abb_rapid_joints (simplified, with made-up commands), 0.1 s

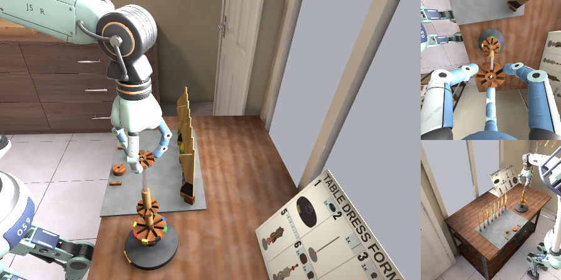R joints 11 8 85 1 78 21, 450 -86 343, -1 -1 -100, 85 -53 0, 50, tips 0 -34 146, 28 16 146, -29 16 146. Torso joints 226. Base. Camera 554 -508 717, 8 79 -61, 100 -4 7
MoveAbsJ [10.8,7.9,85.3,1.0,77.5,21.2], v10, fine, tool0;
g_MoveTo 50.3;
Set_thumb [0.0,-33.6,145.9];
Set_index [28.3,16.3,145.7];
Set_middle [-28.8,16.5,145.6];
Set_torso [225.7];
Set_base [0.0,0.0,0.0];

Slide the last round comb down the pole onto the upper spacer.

MoveAbsJ [10.8,8.1,86.4,1.0,76.2,21.3], v50, fine, tool0;
g_MoveTo 35.5;
Set_thumb [0.0,-30.1,145.2];
Set_index [23.6,13.4,144.2];
Set_middle [-24.6,14.1,144.7];
Set_base [-0.1,0.0,0.0];
